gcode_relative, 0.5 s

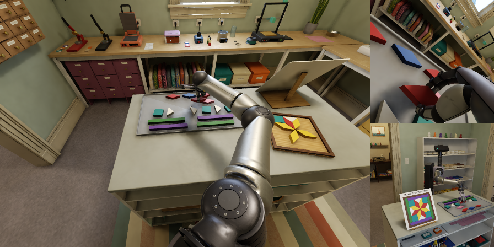R 458 -612 61, 0 0 -100, 40 -92 0, 30, tips 13 18 104, 20 61 105, 5 60 105, -8 34 51. Base. Head -50 47. Camera 102 -64 553, 44 -52 -73, -77 -64 0

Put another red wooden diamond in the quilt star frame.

G91 G1 X-133.4 Y-26.4 Z1.5 A0.1 B0.0 C-21.3 S14.8
M100 (ring) 0.0 0.0 -1.0
